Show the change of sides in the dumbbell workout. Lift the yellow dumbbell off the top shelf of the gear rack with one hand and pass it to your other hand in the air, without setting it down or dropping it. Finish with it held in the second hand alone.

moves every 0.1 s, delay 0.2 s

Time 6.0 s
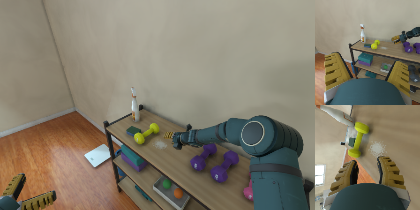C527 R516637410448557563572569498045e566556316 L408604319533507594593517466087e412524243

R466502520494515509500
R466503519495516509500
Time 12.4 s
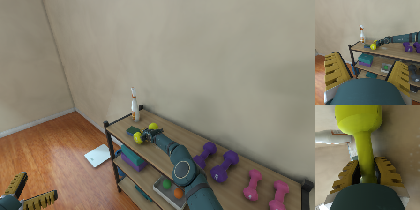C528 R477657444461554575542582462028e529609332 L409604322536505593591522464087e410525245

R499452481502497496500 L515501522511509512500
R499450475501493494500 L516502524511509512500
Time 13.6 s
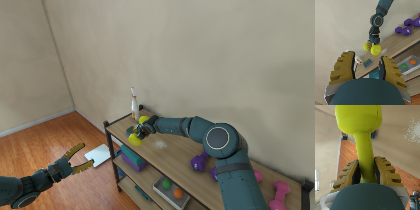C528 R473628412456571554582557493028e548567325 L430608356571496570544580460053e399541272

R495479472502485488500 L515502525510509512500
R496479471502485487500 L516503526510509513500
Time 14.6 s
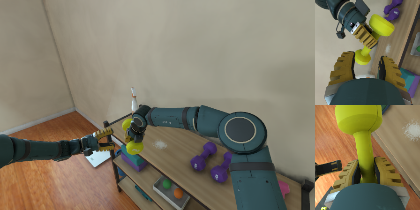C528 R469615385467588534591520536028e551555318 L445611381588509546498599486053e403552292

R500491494501497498500 L503499504
R500493497
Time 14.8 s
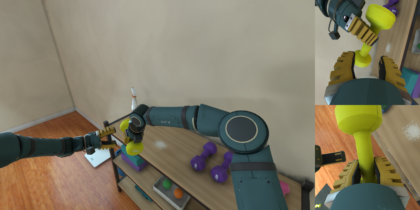C528 R469614383470589533590515541028e550553317 L447611384589511543492599490053e405554295

L500500499
hold
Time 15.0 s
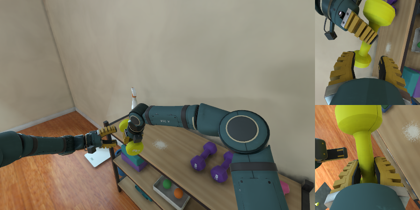C528 R469613382470590533589515542028e550553317 L447611384590512543492599490053e405554296

R500495499502500501500 L500500499501500500500
hold
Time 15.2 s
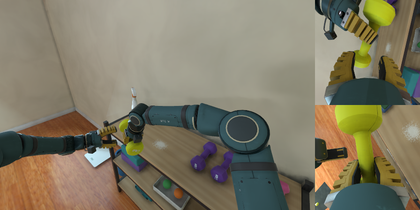C528 R469613382470590533589515542028e550553317 L447611384590512543492599490053e405554296

L503499500502500501500
L507498503505501502500
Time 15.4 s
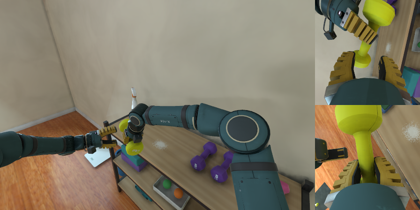C528 R468613382469589534589515542028e550553317 L447611384590512543492599491053e405554296

L512498505509502504500
L516498507512502506500
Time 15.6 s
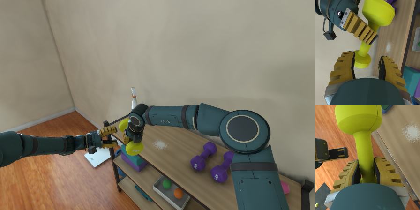C528 R469613382469589534589515542028e550553317 L449611385590511543490599494053e405555296

L520499509510502505500
L525501511506501503500
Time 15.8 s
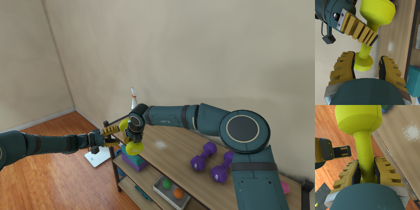C528 R469613382469589534589515542028e550553317 L452611387590512542486599503053e406555297

L527502511
L523502509
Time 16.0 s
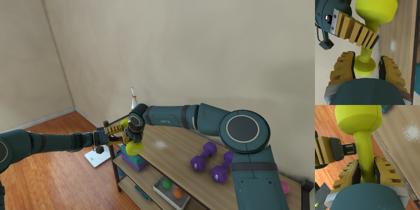C527 R468613382469589534589515542028e550553317 L457611389590512542484598508053e408556300

L517501507
L511501505
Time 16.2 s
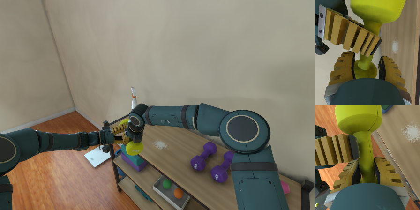C528 R468613382469589534589515542028e550553317 L463612391590512542484598508053e410557302

L508501503
hold
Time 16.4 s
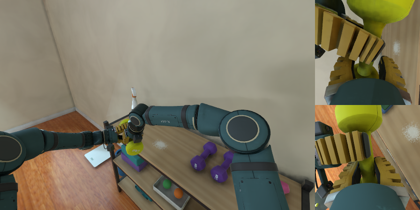C528 R468613382469589534589515542028e550553317 L465612393590512542484598508053e411558303

hold
L500499499500500500460
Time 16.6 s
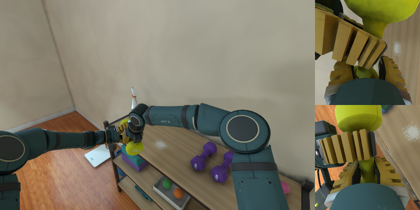C528 R468613382469589534589515542028e550553317 L466612393590512542484598508053e411558303

L500499499500500500460
L500499499500500500460
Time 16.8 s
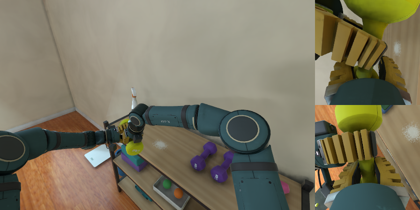C528 R469613382469589534589515542028e550553317 L466612393590512542484598508053e411558304

hold
hold
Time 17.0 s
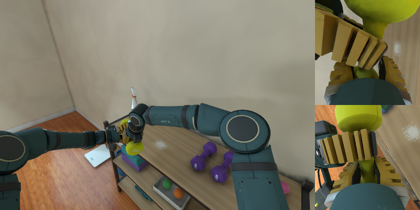C528 R468613382469589534589515542028e550553317 L466612393590512542484598508053e411558304

L500500499501500500465
hold
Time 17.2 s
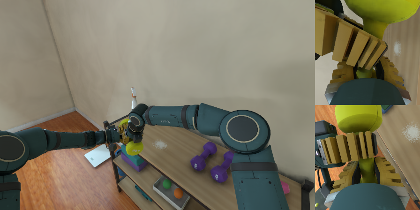C528 R468613382469589533589515542028e550553317 L466612393590511542484598508025e411558304

hold
hold
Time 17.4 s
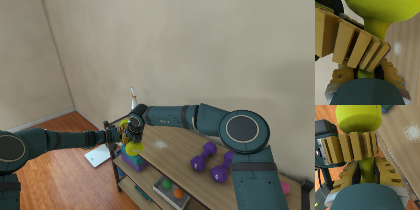C528 R468613382469589534589515543028e550553317 L466612393590511542484598508022e411558304

hold
hold
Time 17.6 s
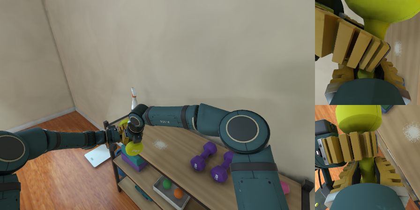C528 R468613382469589534589515543028e550553317 L466612393590511542484598508022e411558304

hold
R502498500500500500517
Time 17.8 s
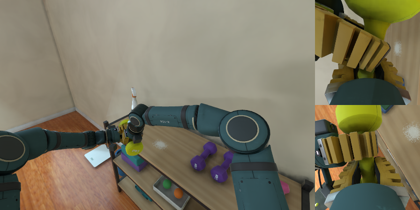C528 R468613382469589533589515543028e550553317 L466612393590511542484598508022e411558304

hold
hold
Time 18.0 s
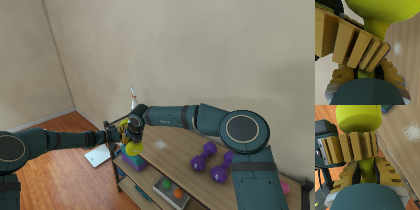C528 R468613382469589533589515543028e550553317 L466612393590511542484598508022e411558304

hold
hold
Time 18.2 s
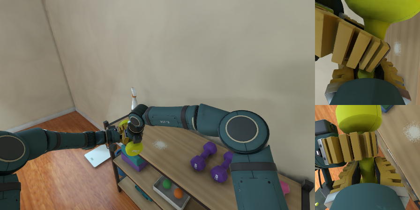C528 R468612382469589534589515543042e550553317 L466613393590512542483598509021e411559304

hold
R502496497
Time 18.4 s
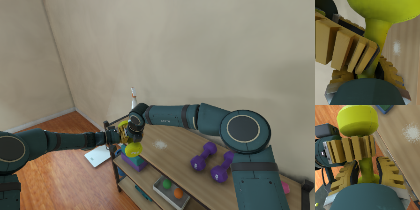C528 R468612382469589534589515543041e551553317 L466613393590511542483598509017e411559304

R506486494
R510475490
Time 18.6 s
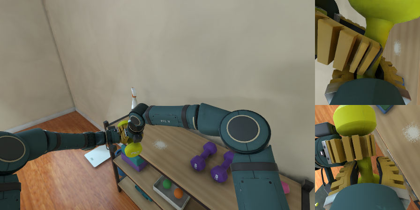C528 R468613382469589533589515543042e550553317 L466613393590511542484598510011e411559304

R513469487
R517468485500500500529
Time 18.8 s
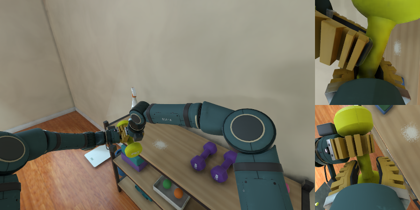C528 R471607380469589534589515543041e553550314 L466613393590511542484598510010e411559304

R525471485
R530476486
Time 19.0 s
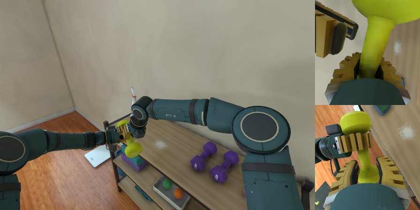C528 R474600377469589534589515543041e556546310 L466613393590511542484598510009e411559304

R530483488
R527488490
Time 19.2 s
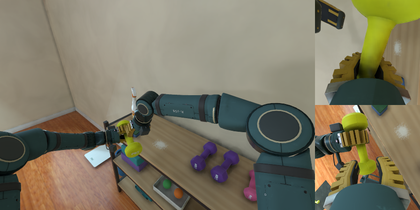C527 R480595374469589534589515543050e561542306 L466613393590511542484598510009e411559304

R522491492
R515494495
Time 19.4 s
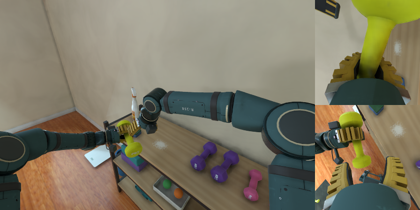C528 R485593372469589534589515543071e564541304 L466613393590511542484598510009e411559304

R507497497
hold
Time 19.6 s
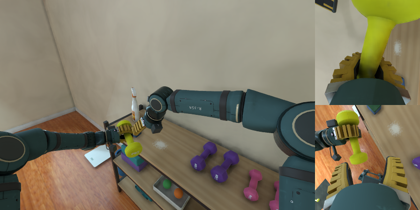C528 R489591371469589534589515543071e567539300 L466613393590511542484598510009e411559304

hold
hold
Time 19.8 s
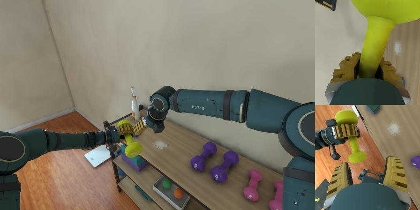C528 R490591371469589534589515543071e569538299 L466613393590511542484598510009e411559304

hold
hold
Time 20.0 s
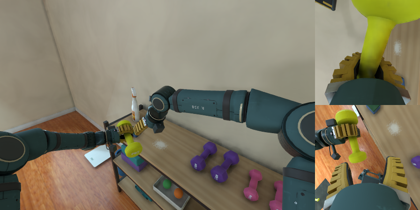C528 R490591371469589534589515543071e569538299 L466613393590511542484598510009e411559304

R499499498
L500497499
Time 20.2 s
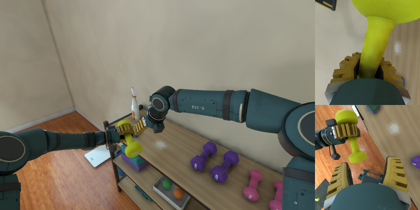C528 R490591371469589534589515543071e569538299 L466613393590511542484598510009e411559304

hold
hold
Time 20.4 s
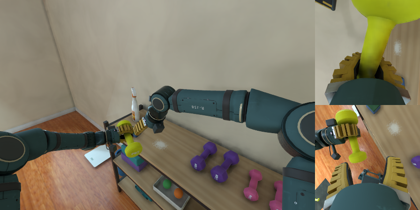C528 R490591370469589534589515543071e569538299 L466613393590511542484598510009e411559304

hold
hold
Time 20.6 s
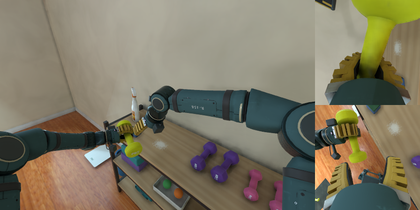C528 R490590370469589534589515543071e569538299 L466613393590511542484598510009e411559304

hold
hold
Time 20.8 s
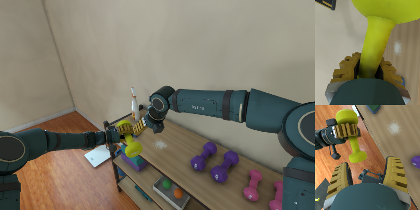C528 R490591370469589534589515543071e569538299 L466613393590511542484598510009e411559304

hold
hold
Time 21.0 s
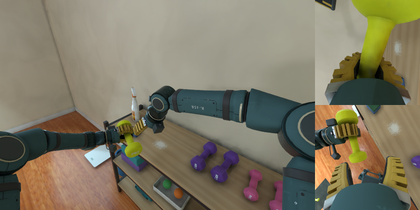C528 R490590370469589534589515543071e569538299 L466613393590511542484598510009e411559304

hold
hold
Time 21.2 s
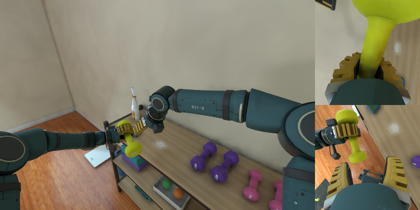C528 R490591370469589534589515543071e569538299 L466613393590511542484598510009e411559304

hold
hold
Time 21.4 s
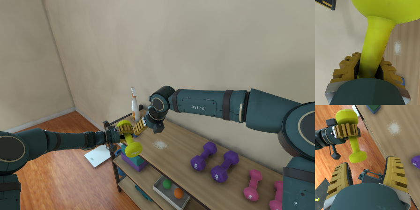C528 R490591370469589534589515543071e569538299 L466613393590511542484598510009e411559304

hold
hold
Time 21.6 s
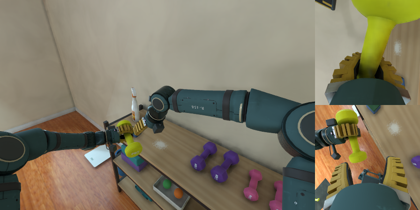C528 R490591370469589534589515543071e569538299 L466613393590511542484598510009e411559304

hold
hold
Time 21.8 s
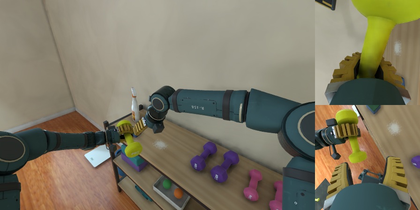C528 R490591370469589534589515543071e569538299 L466613393590511542484598510009e411559304

done
